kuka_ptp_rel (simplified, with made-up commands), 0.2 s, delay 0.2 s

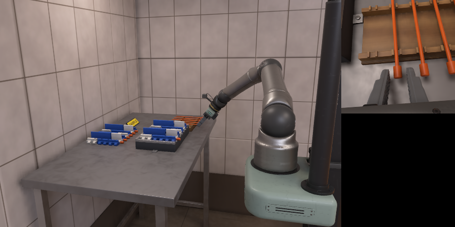R joints 93 64 42 74 2 35 -74, 403 -604 32, 64 -4 -77, -6 -100 0, 24. Torso joints 530. Base. Camera 149 1017 507, 25 -94 -24, -97 -25 -2

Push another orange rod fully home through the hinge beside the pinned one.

PTP_REL {A1 0.00, A2 0.02, A3 -0.01, A4 0.04, A5 -0.01, A6 -0.06, A7 -0.01}
GRIP(0.4)
